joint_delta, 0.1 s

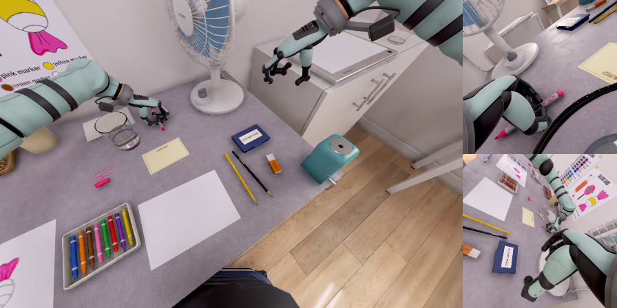R joints 113 61 -64 77 152 -95 -17, 621 -120 182, 0 0 -100, 0 100 0, 35, tips 13 5 96, 13 69 93, 6 37 62. L joints 91 64 -67 63 147 -77 -22, 675 248 -3, -21 -14 -97, -54 84 0, 2, tips 15 -27 90, 16 -49 92, 5 -36 62. Torso joints 66. Base. Head 0 33. Camera 286 0 390, 55 0 -83, 0 -100 0

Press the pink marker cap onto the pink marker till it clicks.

R501499500499500499500485t501511494i501490498m500500500 L499499500498500500498498t500500500i500504500m500499500 B500500500
